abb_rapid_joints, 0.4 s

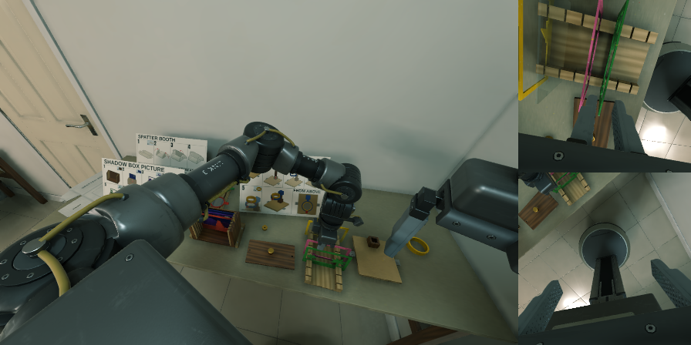R joints 142 16 -86 125 -70 50 -149, 309 -74 567, 0 0 -100, 0 -100 0, 110. L joints 86 8 -107 83 -72 -2 96, 528 76 163, 0 0 -100, -93 -36 0, 20. Torso joints 875. Base. Head 36 40. Camera 119 48 780, 62 44 -65, 58 -81 0
T_ROB_R: MoveAbsJ [141.6,15.7,-85.8,125.2,-69.6,49.9,-148.8], vmax, fine, tool0;
T_ROB_R: g_MoveTo 110.0;
T_ROB_L: MoveAbsJ [85.6,7.8,-107.2,82.5,-72.1,-2.0,95.9], vmax, fine, tool0;
T_ROB_L: g_MoveTo 20.2;
Set_torso [875.1];
Set_base [0.0,0.0,0.0];
Set_head [35.5,40.2];

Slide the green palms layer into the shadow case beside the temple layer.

T_ROB_R: MoveAbsJ [141.6,15.8,-85.7,125.3,-69.6,49.9,-148.7], vmax, fine, tool0;
T_ROB_L: MoveAbsJ [81.7,6.8,-108.9,78.1,-69.2,-3.9,92.8], vmax, fine, tool0;
T_ROB_L: g_MoveTo 0.2;
